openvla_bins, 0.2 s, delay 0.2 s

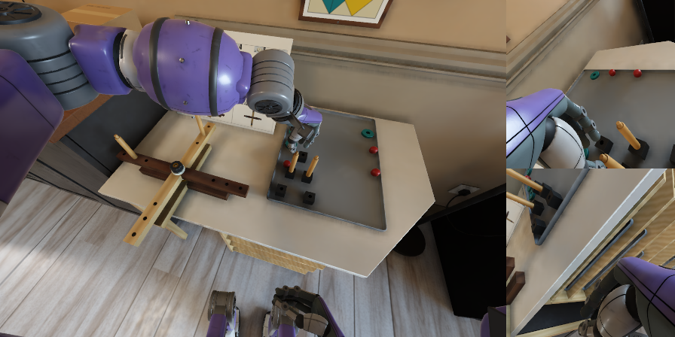R 59 286 391, -93 -21 32, 35 -18 92, 4, tips 15 37 125, 21 56 125, 4 56 125, -12 57 122. L 118 -60 458, 0 56 83, -78 51 -35, 24, tips 15 -27 124, 24 -66 126, 6 -66 125, -10 -41 66. Base. Head 7 56. Camera 496, 0 -56 -83

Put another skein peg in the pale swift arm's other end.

128 128 128 128 128 128 10 128 128 128 128 128 128 128 128 128 128 128 128 128 132 133 128 128 128 64 128 128 128 128 128 128 128 128 128 128 128 128 128 128 128 128 128
